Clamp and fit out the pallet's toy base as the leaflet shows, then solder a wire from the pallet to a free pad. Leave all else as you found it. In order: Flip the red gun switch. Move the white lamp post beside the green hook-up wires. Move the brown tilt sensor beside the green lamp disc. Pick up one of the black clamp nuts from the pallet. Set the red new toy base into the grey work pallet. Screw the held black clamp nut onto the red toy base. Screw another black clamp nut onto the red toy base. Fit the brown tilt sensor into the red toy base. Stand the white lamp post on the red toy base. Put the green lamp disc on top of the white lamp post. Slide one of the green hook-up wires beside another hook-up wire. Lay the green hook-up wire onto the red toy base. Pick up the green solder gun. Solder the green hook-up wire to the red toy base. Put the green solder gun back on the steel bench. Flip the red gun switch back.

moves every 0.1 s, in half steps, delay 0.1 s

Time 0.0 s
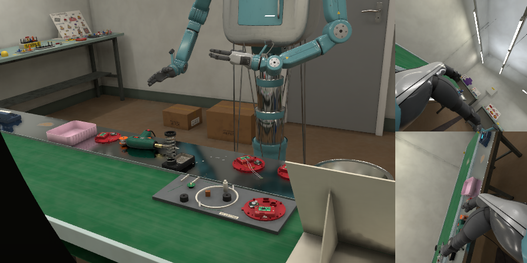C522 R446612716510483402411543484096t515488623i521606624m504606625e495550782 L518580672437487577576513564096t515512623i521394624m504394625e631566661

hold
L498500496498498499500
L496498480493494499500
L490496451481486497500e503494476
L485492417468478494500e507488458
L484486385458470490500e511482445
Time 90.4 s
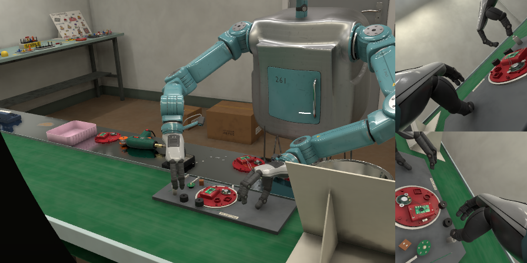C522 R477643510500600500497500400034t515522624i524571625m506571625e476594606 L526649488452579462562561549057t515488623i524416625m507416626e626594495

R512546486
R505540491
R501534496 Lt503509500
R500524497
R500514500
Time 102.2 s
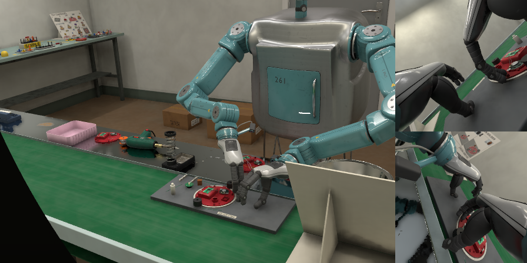C522 R519652516501600491505491401063t518495623i524574626m507573625e486611611 L525650488452579462561562549056t517487621i524416625m507416626e625594496

R491500468500494500500t499523501 Lt498510501
R474500478500494500500t500515500
R466502494500496500500t497510499
R462502510500496500500t494506499 Lt497510500
R472504526500494500500t493501500 Lt496510500
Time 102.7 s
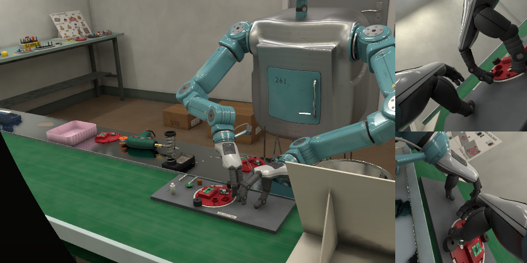C522 R515651510501600491510491401034t520525624i524574626m507573625e486608606 L525650488451579462561562550056t518487622i524416625m507416626e625594496

R487506536502494501500t494496501
R508508536503494500500t496491501
R527508529501494498500t500487502
R541508514501494498500t504485502
R547506498501494498500t507487503
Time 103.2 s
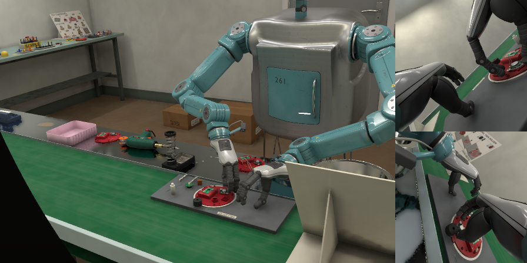C522 R514651517500600491515491402033t502525622i524574626m507573625e482607612 L525650488452579462561561550056t517488621i524416625m507416626e625594496

R541504480500494497500t512494502 Lt497510500
R523502467500496497500t516504502
R498500463500496500500t513511500
R478500470500494500500t508512500 Lt496510500
R465502488t503509499
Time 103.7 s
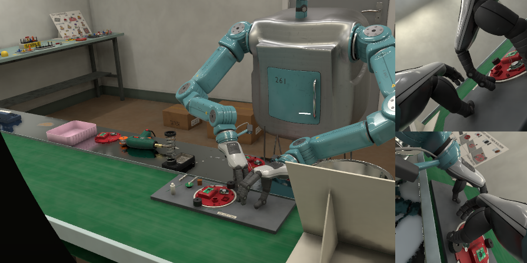C522 R520652511501600492520492402043t520515625i524574626m507573625e486608606 L525650488451579462561562550056t518488621i524416625m507416626e625594496

R461502505500496500500t499506499
R469502523500494500500t497502500 Lt495510500
R482504535500494500500t495496501
R504508541500494500500t493491502
R522510538502494501500t494485503e490504526
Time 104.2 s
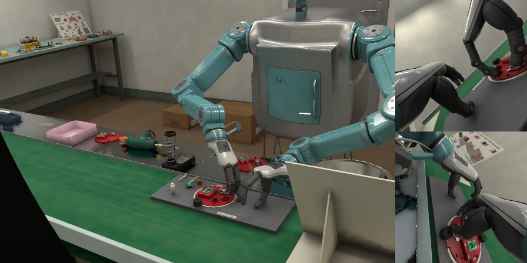C522 R513651513502600490524490403022t519536621i524574626m507573625e482605609 L525650488451579462561562550056t517488621i524416625m507416626e625594496

R536510526503494500500t496477504
R543508511504494498500t501470505 Lt494510501
R538508496t504466505 Lt494510500
R517512478504496501500t504467503
R495506466500494500500t502481501
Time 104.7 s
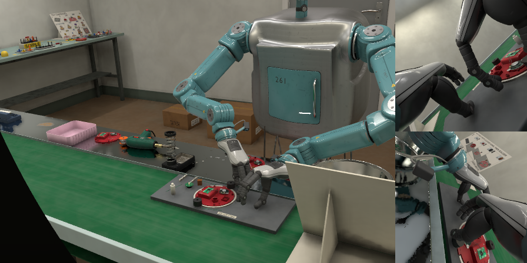C522 R521652515502600492529491405042t515516625i524574626m507573625e483606609 L525650488451579462561562550056t517488621i524416625m507416626e625594496

R480500469500494500500t501493500 Lt495511500
R465502485500496500500t498501500
R457502500500496500500t495507500
R459502517499494502500t488510500
R465502531497492503500t484509501 Lt494511500
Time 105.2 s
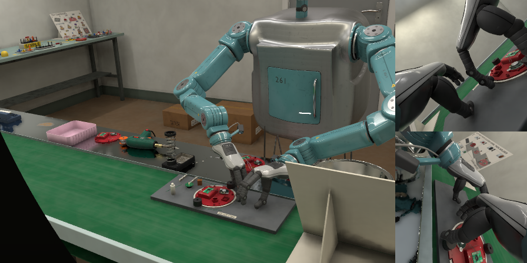C522 R517652511504600492532491406049t533509624i524574626m507573625e484604605 L525650488451579462561562550056t517488621i524416625m507416626e625595496

R481504537500492503500t478506500 Lt494512500
R498504533500492503500t478501501
R520502517500492503500t478503500
R535500499500492500500t482506498
R536500481500492500500t488507498 Lt496512500
